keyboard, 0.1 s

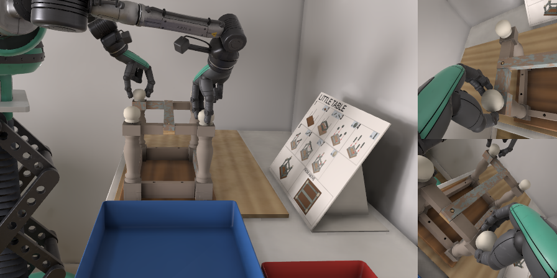R -4 212 951, 1 100 -1, -37 1 93, 37, tips 16 21 125, 23 70 125, 6 76 126, -10 40 58, -22 41 51. L -205 213 1229, 0 100 -1, -77 0 -64, 37, tips 13 -20 124, 23 -75 126, 6 -70 124, -9 -41 57, -21 -40 52. Base. Camera 459, 1 27 96, 100 -4 0

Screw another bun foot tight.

R> d1 q8 z6 middle 0 -1 0 ring 0 -1 1 little 0 -1 1 L> s1 q8 z3
